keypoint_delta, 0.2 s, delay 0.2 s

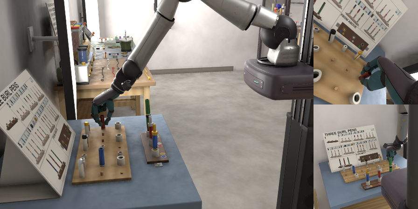R -216 471 1192, -5 100 1, -99 -5 -14, 6, tips 16 36 124, 25 56 126, 6 57 125, -10 41 58, -21 40 53. Base. Camera 514, 0 32 95, 100 1 0

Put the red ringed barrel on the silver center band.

R500491500494499499505500500t499517494i497491497m500491495r500500498l500501498 B500500500
